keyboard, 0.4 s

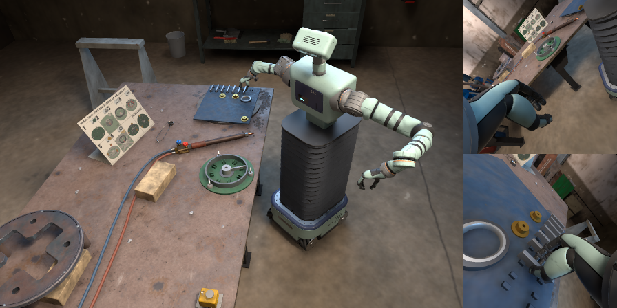R 3 1316 2124, 0 100 -1, -98 0 22, 7, tips 13 29 104, 18 48 105, 4 49 105. L 492 1119 998, 0 100 0, 98 0 -21, 19, tips 13 -24 104, 18 -56 106, 3 -55 105. Base. Camera 1361, -4 67 74, 100 7 0

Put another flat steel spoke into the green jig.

R> r7 s1 x7 thumb 2 16 -8 index -1 -12 -6 middle 1 -6 -3
